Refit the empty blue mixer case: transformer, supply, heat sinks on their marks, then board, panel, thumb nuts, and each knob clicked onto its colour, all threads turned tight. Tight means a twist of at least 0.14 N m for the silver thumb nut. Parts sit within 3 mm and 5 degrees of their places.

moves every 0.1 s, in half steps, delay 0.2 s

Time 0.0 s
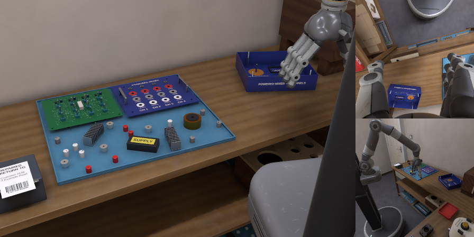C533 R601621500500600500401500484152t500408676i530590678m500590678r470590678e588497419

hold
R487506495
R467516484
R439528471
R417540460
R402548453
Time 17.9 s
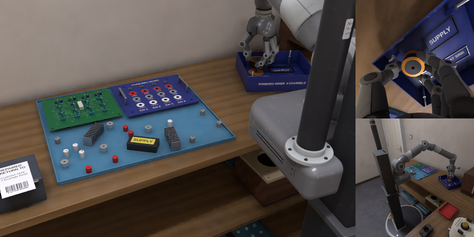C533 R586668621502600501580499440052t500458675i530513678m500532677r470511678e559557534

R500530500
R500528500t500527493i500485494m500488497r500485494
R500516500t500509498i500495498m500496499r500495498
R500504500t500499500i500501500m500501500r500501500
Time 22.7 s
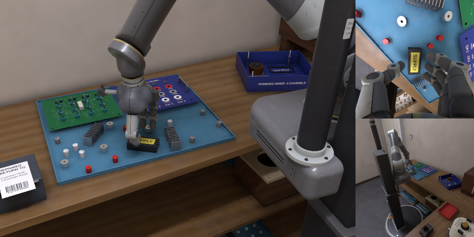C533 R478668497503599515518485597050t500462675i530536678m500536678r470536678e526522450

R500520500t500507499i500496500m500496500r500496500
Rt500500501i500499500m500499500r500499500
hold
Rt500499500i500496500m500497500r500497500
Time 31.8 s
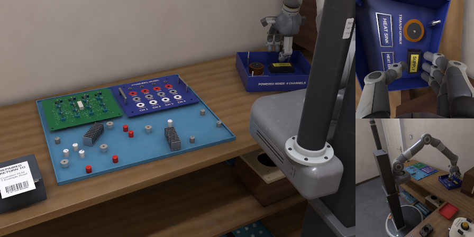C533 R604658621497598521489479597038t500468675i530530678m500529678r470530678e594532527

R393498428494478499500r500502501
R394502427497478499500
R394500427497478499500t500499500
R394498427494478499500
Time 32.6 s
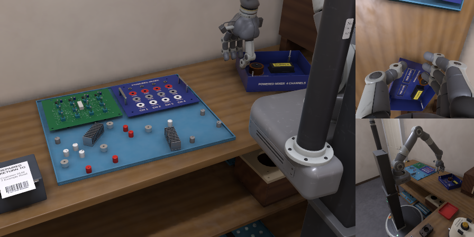C533 R558653589493599515458483589039t500468676i530530678m500530678r470530678e577516510

R395500428497478499500
R394500427496480498500
R394500427496480498500
R394500427496478498500
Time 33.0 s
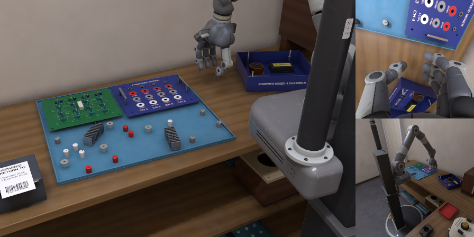C533 R534653573492599512444485582039t500468676i530530678m500530678r470530678e568513502

R397500427497478499500e452504472
R394500427497478499500
R394500427496480498500
R395500428498480497500
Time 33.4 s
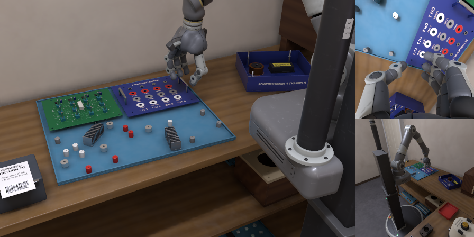C533 R511653557492599508431488572039t500468676i530530678m500530678r470530678e557514496

R394500427499478498500
R394500427497478499500
R395500428497478499500
R395500428499480498500
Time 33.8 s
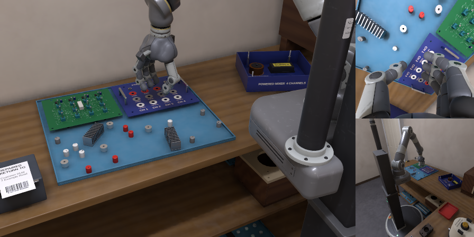C533 R487653540493600505420491560039t500468676i530530678m500530678r470530678e547517490

R394500427499480498500
R394500427499478498500
R398504429499478498500
R411518437499482498500
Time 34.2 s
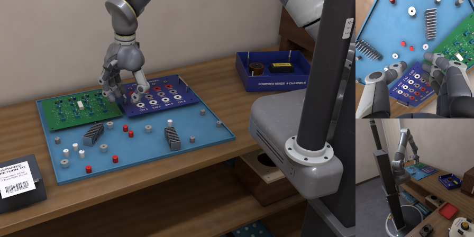C533 R463653524494600503411494546039t500468676i530530678m500530678r470530678e535523486

R430534451500486500500
R459540472500492500500
R484536491
R498522501
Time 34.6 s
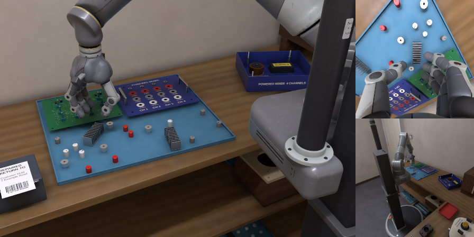C533 R443657510496600502406496533039t500468676i530530678m500530678r470530678e523533482

R501506502499500503500
hold
hold
hold
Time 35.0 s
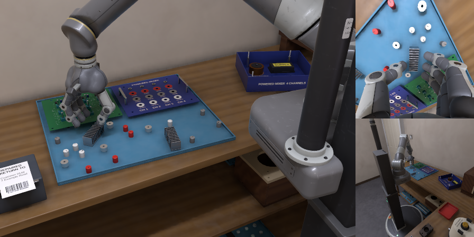C533 R441663509496600501405496532039t500468676i530530678m500530678r470530678e521537482

R502522503
R503544505t500501500r500499500
R502550503t500505499i500498500m500498500r500497500
R500538500t500502500r500498500
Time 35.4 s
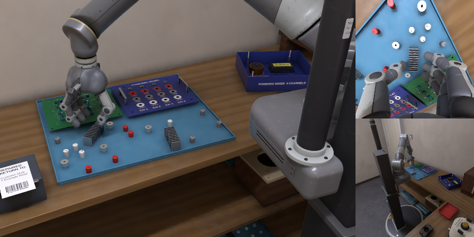C533 R441664509495600501405495532039t500468676i530530678m500530678r470530678e520537482

R500520500t500506498i500497499m500497499r500497499
R500506500t500499500i500499500m500499500r500499500
Rt500499500
Rt500503501i500497501m500497501r500496501
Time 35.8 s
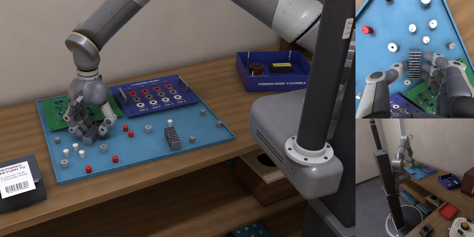C533 R441673510496600501405496532034t500471676i530528678m500528678r470528678e518542484

Ri500496500m500496500r500495500
Rt500504500i500495500m500495500r500494500
Rt500500499i500495500m500495500r500494500
Rt500499500i500495500m500495500r500499500
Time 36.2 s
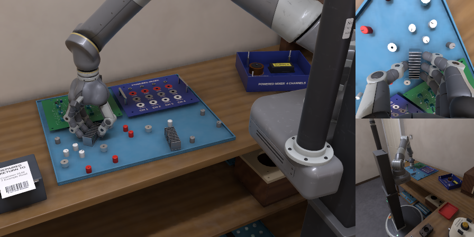C533 R441673509496600501405495532030t500473676i530526678m500526678r470525679e518542484

Rt500508498i500498499m500498499r500496498
Rt500522492i500493497m500493497r500491496
Rt500533486i500487495m500487495r500484494
Rt500534484i500484494m500484494r500482493
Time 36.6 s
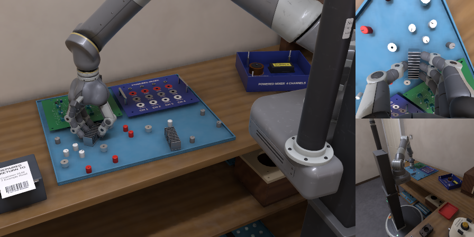C533 R441673510495600501405495532027t500472676i530522678m500522678r470522679e518542484

Ri500483494m500483494r500481493
Rt500532485
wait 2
R501474502
R505448504
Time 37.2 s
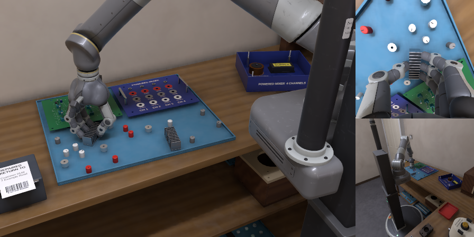C533 R441673510496600501405495532024t500476675i530523678m500523678r470522678e518542484

R521424513500504500500
R539414522499508498500
R563422542499514498500
R587444557497520499500
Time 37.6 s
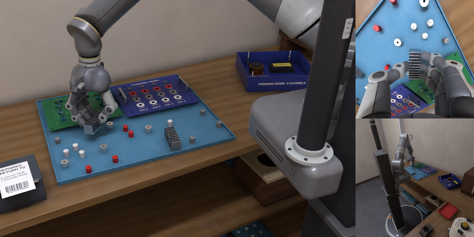C533 R444660511495600502406495534024t500476675i530523678m500523678r470522678e522536483

R600472565496522498500
R604490567496524498500
R604498567497526499500
R605500569499524498500
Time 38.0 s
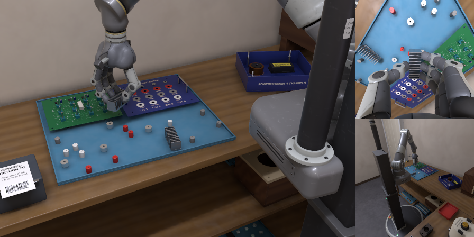C533 R464650524496600500412496548024t500476675i530523678m500523678r470522678e535523485

R607500568498524497500
R604500567496524498500
R604498567497524499500e540486519
R604498567497524499500
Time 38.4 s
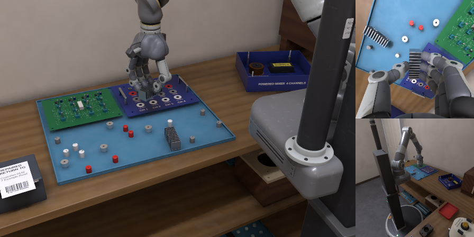C533 R487650539496600499423498564024t500476675i530523678m500523678r470522678e546517491

R603500565499524498500
R606502566499524498500
R606500566497524499500
R604498567497524499500
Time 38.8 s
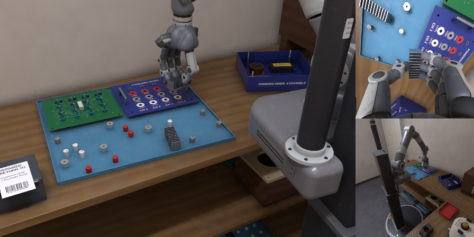C533 R510650553496600498436499577024t500476675i530523678m500523678r470522678e555515496

R604498567498524501500
R604500567498524501500
R605500569500524500500
R604500567500524500500
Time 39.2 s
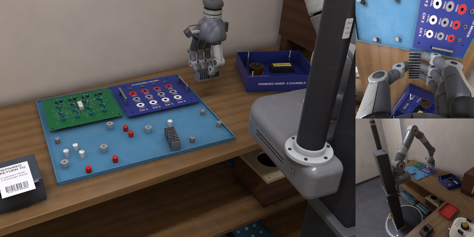C533 R534650568495600497452500588024t500476675i530523678m500523678r470522678e565514502

R604500564498524501500
R604498567498524501500
R605500569498524501500
R604502567498524501500
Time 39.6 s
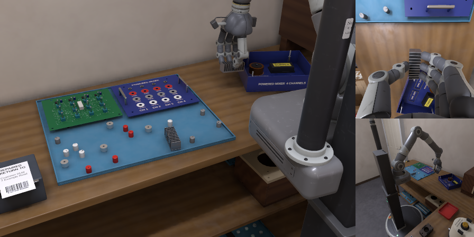C533 R557650583494600497469501595024t500476675i530523678m500523678r470522678e573517510

R602514564498524501500
R594532559500522500500
R569556545500516500500
R542572527500510500500
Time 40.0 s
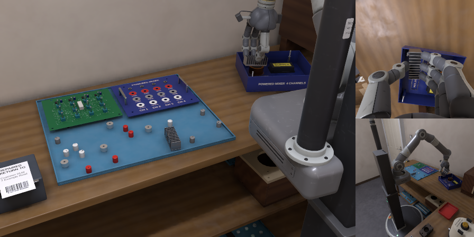C533 R580653598492600496487503599024t500476675i530523678m500523678r470522678e582524519

R518560512
R504538502503502501500
R499518498
R499510498502500499500
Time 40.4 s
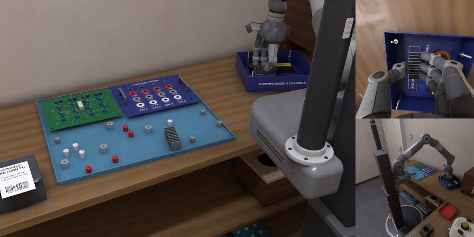C533 R589666604491600496493503600024t500476675i530523678m500523678r470522678e587535529

hold
Rt500531485i500482493m500482493
hold
hold
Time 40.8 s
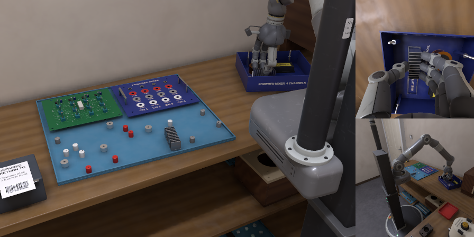C533 R588668603492600497494502600024t500476675i530523678m500523678r470522678e587536530

hold
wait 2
R499504498496502501500
R496510498493504500500
R496512498496504501500
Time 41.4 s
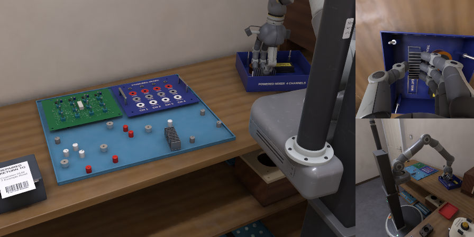C533 R588668603492600497494503600023t500476675i530523677m500522678r470522678e587536530

R497512499
R499508498
R500502500
R501500502
